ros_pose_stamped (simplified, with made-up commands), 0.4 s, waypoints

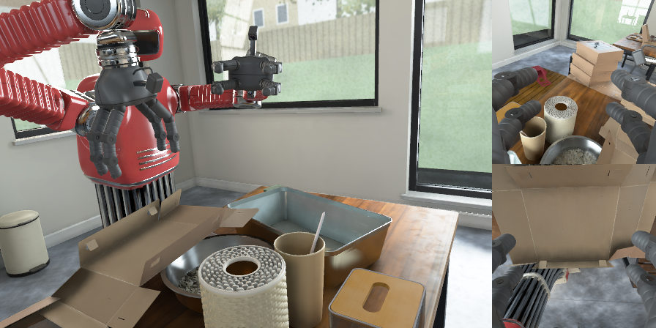R 448 -476 248, -2 11 -99, -25 -96 -10, 108, tips 18 -62 147, 18 62 147, -18 62 147, -18 -62 147. L 606 -367 359, 23 -97 -10, -97 -24 10, 68, tips 18 42 147, 18 -42 146, -18 -42 147, -18 42 147. Camera 842 -935 360, -38 89 -24, 92 38 -8
right_pose: {position: {x: 0.4481, y: -0.4762, z: 0.2482}, orientation: {x: -0.991, y: 0.123, z: 0.016, w: 0.055}}
right_gripper: {position: 0.1083}
right_thumb: {thumb_x: 0.0184, thumb_y: -0.0623, thumb_z: 0.1470}
right_index: {index_x: 0.0184, index_y: 0.0620, index_z: 0.1467}
right_middle: {middle_x: -0.0184, middle_y: 0.0620, middle_z: 0.1467}
right_ring: {ring_x: -0.0184, ring_y: -0.0619, ring_z: 0.1468}
left_pose: {position: {x: 0.6056, y: -0.3673, z: 0.3594}, orientation: {x: 0.605, y: -0.431, z: 0.503, w: 0.441}}
left_gripper: {position: 0.0679}
left_thumb: {thumb_x: 0.0184, thumb_y: 0.0420, thumb_z: 0.1470}
left_index: {index_x: 0.0184, index_y: -0.0419, index_z: 0.1465}
left_middle: {middle_x: -0.0184, middle_y: -0.0416, middle_z: 0.1469}
left_ring: {ring_x: -0.0184, ring_y: 0.0419, ring_z: 0.1467}

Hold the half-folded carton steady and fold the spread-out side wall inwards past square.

right_pose: {position: {x: 0.4496, y: -0.4770, z: 0.1415}, orientation: {x: -0.991, y: 0.123, z: 0.020, w: 0.055}}
right_gripper: {position: 0.1086}
right_thumb: {thumb_x: 0.0184, thumb_y: -0.0624, thumb_z: 0.1470}
right_index: {index_x: 0.0184, index_y: 0.0623, index_z: 0.1466}
right_middle: {middle_x: -0.0184, middle_y: 0.0623, middle_z: 0.1466}
right_ring: {ring_x: -0.0184, ring_y: -0.0622, ring_z: 0.1468}
left_pose: {position: {x: 0.6093, y: -0.3681, z: 0.2510}, orientation: {x: 0.606, y: -0.430, z: 0.502, w: 0.442}}
left_gripper: {position: 0.0682}
left_thumb: {thumb_x: 0.0184, thumb_y: 0.0418, thumb_z: 0.1470}
left_index: {index_x: 0.0184, index_y: -0.0424, index_z: 0.1465}
left_middle: {middle_x: -0.0184, middle_y: -0.0420, middle_z: 0.1470}
left_ring: {ring_x: -0.0184, ring_y: 0.0418, ring_z: 0.1468}
